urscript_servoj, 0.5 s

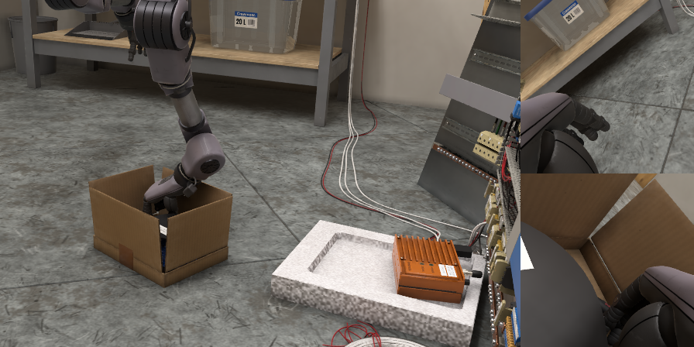R joints -25 1 64 56 -50 -139, 53 -164 36, 14 3 -99, -9 100 1, 6, tips 15 38 124, 21 59 126, 5 60 125, -12 43 55, -28 40 50. L joints 23 -10 67 -12 -54 5, 618 187 327, 0 0 -100, -100 0 0, 96, tips 15 12 123, 26 -105 124, 5 -106 125, -16 -106 122, -40 -102 103. Torso joints 23. Base. Camera -1162 -755 662, 90 27 -34, 30 -95 5
servoj([-0.4414, 0.0253, 1.1168, 0.9764, -0.8787, -2.4239]) # right
rq_move(238) # right
set_thumb([0.015, 0.038, 0.124]) # right
set_index([0.021, 0.059, 0.126]) # right
set_middle([0.005, 0.060, 0.125]) # right
set_ring([-0.012, 0.043, 0.055]) # right
set_little([-0.028, 0.040, 0.050]) # right
servoj([0.4030, -0.1707, 1.1732, -0.2062, -0.9371, 0.0816]) # left
rq_move(0) # left
set_thumb([0.015, 0.012, 0.123]) # left
set_index([0.026, -0.105, 0.124]) # left
set_middle([0.005, -0.106, 0.125]) # left
set_ring([-0.016, -0.106, 0.122]) # left
set_little([-0.040, -0.102, 0.103]) # left
set_torso([0.023])
set_base([0.000, 0.000, 0.0000])

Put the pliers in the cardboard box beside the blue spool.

servoj([-0.4067, 0.0094, 1.0370, 0.9582, -0.8183, -2.4475]) # right
rq_move(255) # right
set_thumb([0.021, 0.075, 0.103]) # right
set_index([0.020, 0.032, 0.112]) # right
set_middle([0.005, 0.042, 0.115]) # right
servoj([0.4016, -0.1711, 1.1749, -0.2062, -0.9379, 0.0815]) # left
set_base([0.000, 0.000, -0.0001])
